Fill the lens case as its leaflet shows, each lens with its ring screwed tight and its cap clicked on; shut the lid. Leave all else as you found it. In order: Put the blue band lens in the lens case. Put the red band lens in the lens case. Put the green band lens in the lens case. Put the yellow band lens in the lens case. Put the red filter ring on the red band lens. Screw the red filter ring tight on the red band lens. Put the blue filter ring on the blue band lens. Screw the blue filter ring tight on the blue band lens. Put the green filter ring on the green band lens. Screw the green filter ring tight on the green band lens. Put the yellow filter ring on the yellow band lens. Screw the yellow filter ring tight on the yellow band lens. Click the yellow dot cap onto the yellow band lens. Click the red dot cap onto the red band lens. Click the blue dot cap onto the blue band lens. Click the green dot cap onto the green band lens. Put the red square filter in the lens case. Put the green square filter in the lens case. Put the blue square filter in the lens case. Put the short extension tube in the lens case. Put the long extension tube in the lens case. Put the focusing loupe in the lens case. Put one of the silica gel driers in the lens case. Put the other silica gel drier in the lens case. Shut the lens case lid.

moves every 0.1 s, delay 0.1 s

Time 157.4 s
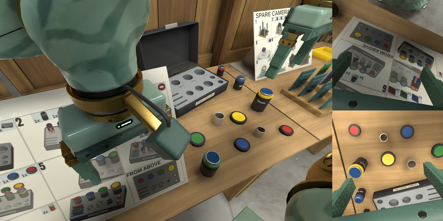C545 R573547335500600500416500446110e607483271 L486560283500600501416501446110e419503256 E467545

hold
R500498499 L500498499
R500494499e502496500 L500494499e501493497
R501488499e503490499 L501489499e503486494
R501483498e503484499 L501483499e504480492
R501480498501500500500e502480499 L501479498e504477491
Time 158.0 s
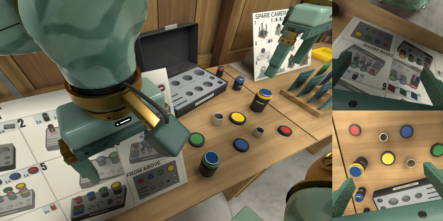C545 R572546336500600500416500446110e607482272 L485559284500600501416501445110e420501255 E467545

R500476499e502477499 L500475499501500500500e505475490
R500473499e501476499 L500474499e505474490
R500475499e502477500 L500476499e505475491
R501477499e502478500 L500477499e505476492
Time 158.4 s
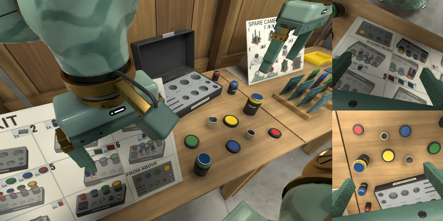C545 R570545339500600501416500446110e605481275 L483558288500600501416501446110e419499255 E467545

R501479500e502479501 L500479500e505478493
R500479500e502479501 L500479500e505478493
R500480500e503479501 L500480500e505479494
R500478500e502478501 L500478499e505478494
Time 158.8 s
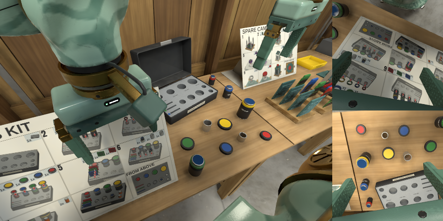C545 R568545343500600501416500446110e603482279 L481558292500600501416501446110e418499255 E467545

R500477499e502478500 L500477499e505477494
R500478499e502479501 L500478500e505477494
R500479499e502479501 L500479500e505478494
R500479500e502479501 L500480500e504478495
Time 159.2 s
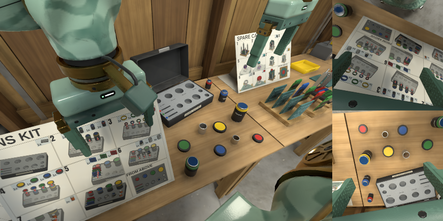C545 R566546346500600501416500446110e602482283 L479558295500600501416501446110e418499256 E467545

R500478500e502479501 L500479500e504478495
R500478500e501479501 L500478499e504478495
R499478500e501479501 L500478499e504478495
R499479500e501479501 L499479500e504478495
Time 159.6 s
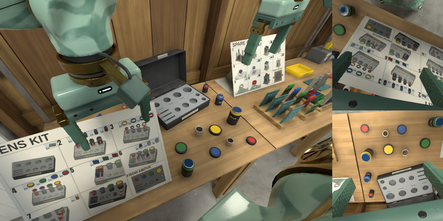C545 R564546349500600501416500446110e600482287 L477559298500600501416501446110e417499257 E467545

R500479500e501479501 L499478500e504478496
R500478500e501479501 L500478500e504479496
R500479500e501479501 L500479500500500500500e504479497
R500479500e501479501 L500480500e504479497
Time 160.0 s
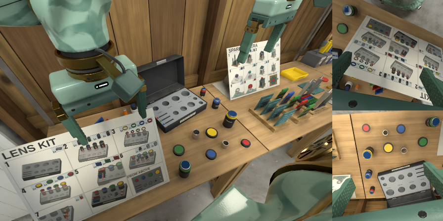C545 R562546352500600501416500446110e599482290 L475559301500600501416501446110e417499257 E467545

R500479500e501480502 L500480500e504479497
R500481500e502481502 L500481500e503480497
R499486499499500500500e502483504 L500486500e502483498
R499491500e502489503 L500491500e502489499
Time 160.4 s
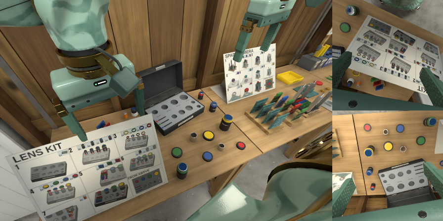C545 R560547355500600501416500446110e598483293 L473560303500600501416501445110e417500259 E467545

L499496500499500500500
L499499500
hold
hold
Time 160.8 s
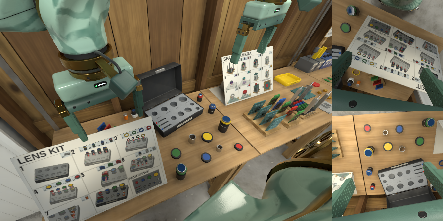C545 R560548355500600500416500446110e598485294 L473561304500600500416500446110e417501259 E467545

hold
E502499
E519492
E549478
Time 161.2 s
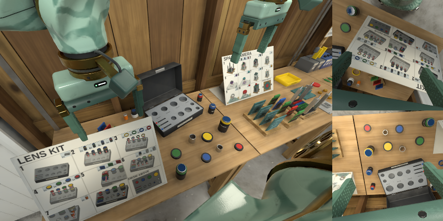C544 R560548355499600500415500447110e598485293 L473561304500600500416500446110e417501259 E467545

E582463
E604454
E606453
E587462
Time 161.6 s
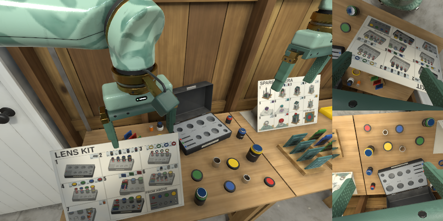C536 R597551328500600500403500477110e613487257 L498564308500600500403500476110e430504283 E486536

hold
hold
hold
hold
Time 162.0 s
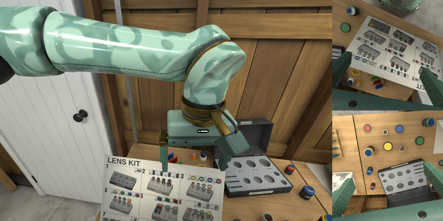C530 R617553302500600500400500500110e616490229 L516566305501600500400501499110e445506298 E500530

hold
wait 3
L501500498500499499500
L503500497498498498500
L506501494496497496500e499501501
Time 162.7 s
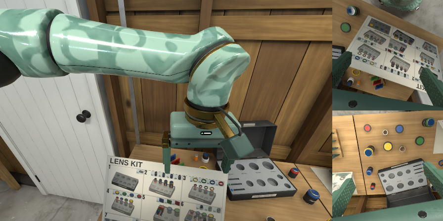C530 R618553301500600500400500501110e616490229 L517566305501600500400501499110e445507298 E500530

L510502492494495494500e499501501
L514501489492493492500e499505503
L517501487489491491500e498507504
L521499486487489489500e498507504
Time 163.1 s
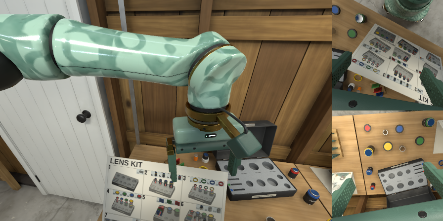C530 R618553301500600500400500501110e616490229 L522567301511599490401510490110e445508299 E500530

L524497484485486487500e497508504
L528494483482483486500e496510505
L531490483478480486500e497512506
L534484485475477485500e496512506
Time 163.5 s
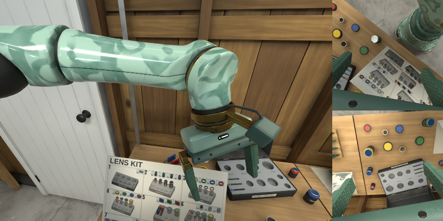C530 R618553301500600500400500501110e616490229 L533565295532591473409522466110e444512301 E500530

L536479489472474485500e494514506
L537473495468471485500e495514506
L537469502464468485500e493517507
L536465512461466486500e494518507
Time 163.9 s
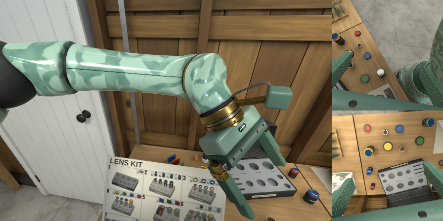C530 R618553301500600500400500501110e616490229 L547556291562566457433515427110e442517303 E500530

L534464523456464487500e494520507
L529465536453463489500e494519506
L524469548450461490500e495520506
L517475559447461491500e496519505
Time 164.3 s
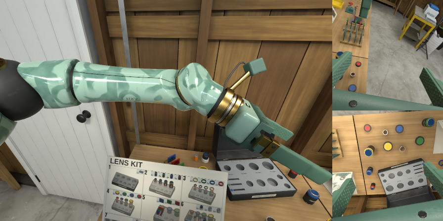C530 R618553301500600500400500501110e616490229 L561542303590528467477467408110e441524306 E500530

L509485567445461492500e496518504
L500498574443460493500
L491513576441460494500
L482529573441460494500
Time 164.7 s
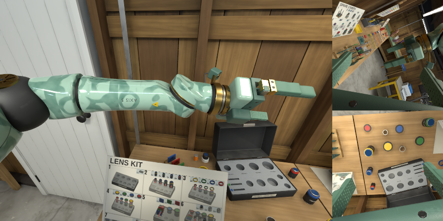C530 R617553301500600500400500501110e616490229 L564538331599508509511410458110e440531307 E500530

L474544567441459495500e497520503
L467557557441459497500e498522503
L461568544441460498500e498519502
L459571528443461499500e499514501
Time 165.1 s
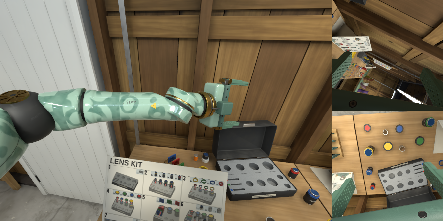C530 R618553301500600500400500501110e616490229 L553557357583528548503411546110e439538308 E500530

L464561513447462499500e503508500
L472544503451463499500e511502500
L476525501457462500500e515498499
L475511502465463502500e516497499
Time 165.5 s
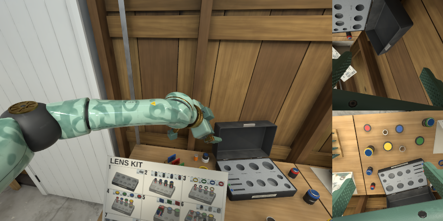C530 R618553301500600500400500501110e616490229 L539580362557565551462466586110e442541308 E500530

L474504501472466504500e516498499
L474501498475469504500e515498499
L476499493477472505500e516499499
L478498489479475506500e514500498
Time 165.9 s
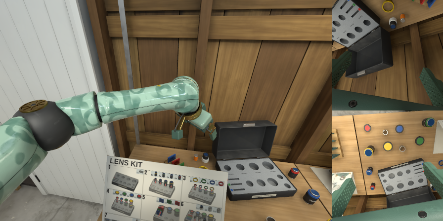C530 R618553301500600500400500501110e616490229 L529582362532586540426496567110e448541308 E500530

L480497487481478506500e515500499
L481495486483480506500e513500499
L483495486485483506500e512499499
L484495487486485506500e510500498
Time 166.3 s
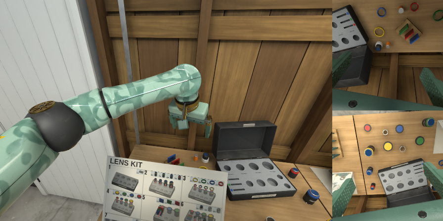C530 R617553301500600500400500501110e616490229 L521581357515596523409504541110e452541307 E500530

L487495488488488506500e511499498
L489495489490490505500e508500498
L490495491491492505500e509500498
L491496492493493504500e506499499
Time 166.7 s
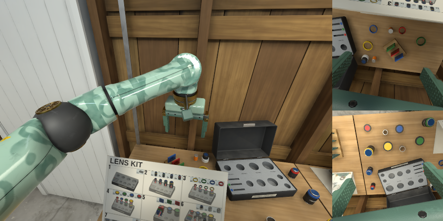C530 R618553301500600500400500501110e616490229 L515579352506599509403503524110e455541307 E500530

L493496494495495503500e504501499
L494496496496496503500e504501498
L496498496497497502500
L498499497498498501500
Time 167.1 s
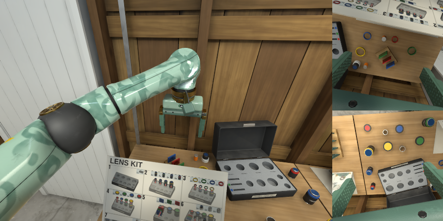C530 R618553301500600500400500501110e616490229 L513578350501600501402501517110e457541307 E500530

hold
L499499500
hold
hold
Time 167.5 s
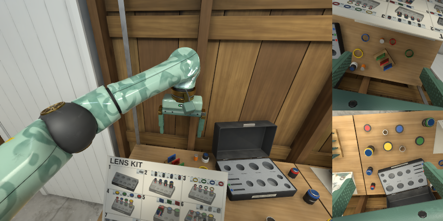C530 R618553301500600500400500501110e616490229 L512578350500600500401500516110e457541307 E500530

hold
E491505
E466520
E432540
E400560
E380571
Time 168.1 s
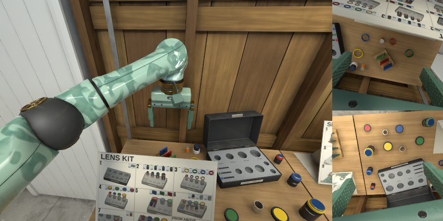C535 R605551319500600500401500485110e615488248 L493576351500600500400500500110e445539299 E491536

E378572
E396562
E429542
hold
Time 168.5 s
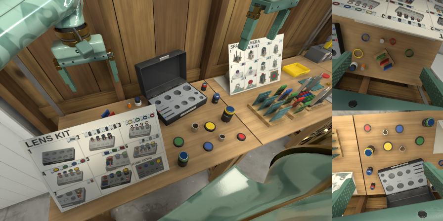C552 R551546361499600500419500441110e593482302 L438570336500600500411500454110e419533269 E463552

hold
hold
hold
hold
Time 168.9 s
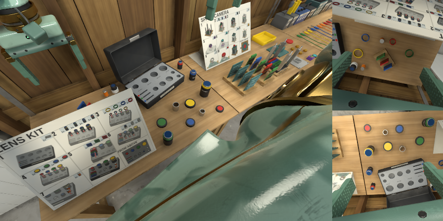C555 R540545365499600500425500434110e587482311 L429569331500600500416500446110e417532262 E458555

hold
R499513505500500500493e506513512
R497528512500501500481e507522522
R496543519
R494552524500501500488
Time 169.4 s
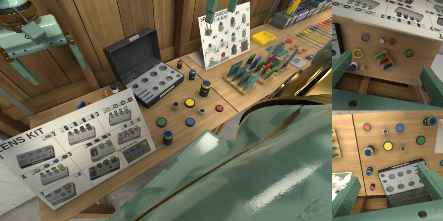C555 R539553369500600500425500434091e588489319 L429569331500600500416500446110e417532262 E458555

R493557525501502500500
R493558525501502500488
R494559526
R494558526501501500490
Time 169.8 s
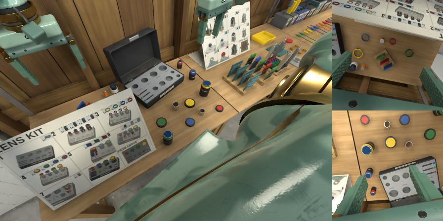C555 R536577379500600499423500436067e584500332 L429569331500600500416500446110e417532262 E458555

R494554524501502501500
R495546520501502501497
R497533515
R498521509
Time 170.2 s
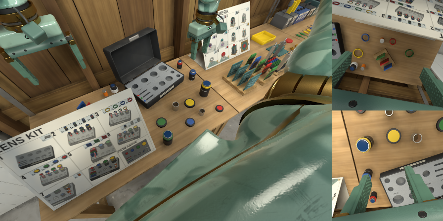C555 R534598388501600499421500438054e576510341 L429569331500600500416500446110e417532262 E458555

R498509505
R499502501
hold
hold
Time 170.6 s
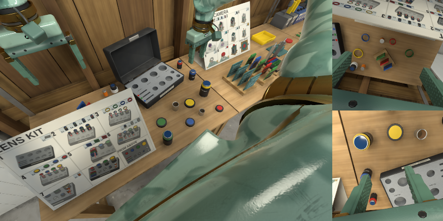C555 R534602390500600500421500438054e575512342 L429569331500600500416500446110e417532262 E458555

hold
hold
hold
R500499499
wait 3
B501497501
B503489504
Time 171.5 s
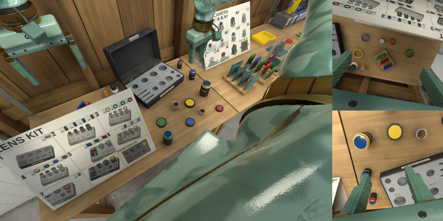C555 R534602390500600500421500438054e575512342 L429569331500600500416500446110e417532262 E458555

B506478509
B510467514
R502502503500500500500 B513458518
B516451521
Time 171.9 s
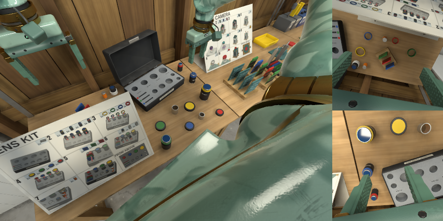C555 R534601390500600500421500438054e576512345 L429569331500600501416501446110e418532264 E458555

B517447522
B517446523
B516448522
R500499499 B515452520
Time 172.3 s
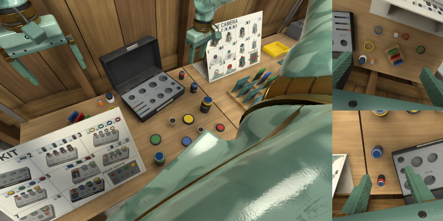C555 R534602390500600500421500438054e576511345 L429569331500600500416500446110e418532264 E458555

B513459517
B510469513
L499499498500500500500 B506480508
hold
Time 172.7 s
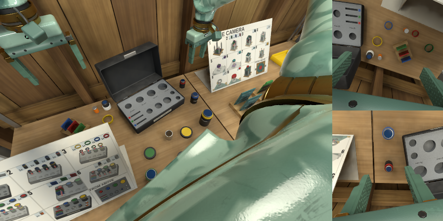C555 R534602390500600500421500438054e575511342 L429570331500600500416500446110e417532262 E458555

hold
hold
hold
hold
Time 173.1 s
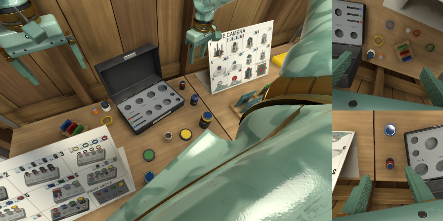C555 R534601390500600500421500438054e575511342 L429569331500600500416500446110e417532263 E458555

L501500500
hold
hold
hold
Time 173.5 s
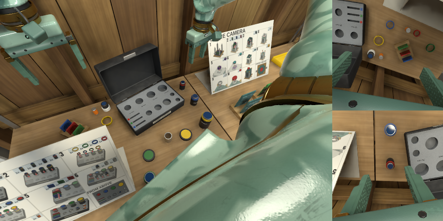C555 R534602390500600500421500438054e575511342 L429569331500600500416500446110e417532262 E458555

hold
hold
R504499498
R511498494499502499500e512504496
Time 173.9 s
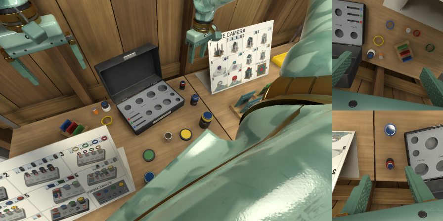C555 R534602390500600500421500438054e576511342 L429569331500600500416500446110e417532262 E458555

R519498489497504499500e523512493
R526500485496505499500e531517489
R528503480495504499500e536525486
R524506476495503499500e536535485
